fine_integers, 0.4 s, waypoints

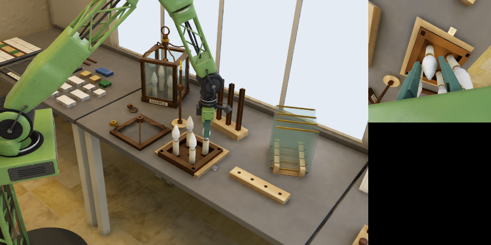R 769 -53 112, 0 0 -100, -32 -95 0, 41. Base. Camera 258 -1290 1029, 27 80 -54, 95 -31 2
76904,-5286,11174,-30984,5130,3,4139,0,0,0

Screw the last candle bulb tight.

76900,-5285,11177,-30965,-5234,5,4139,-11,16,2
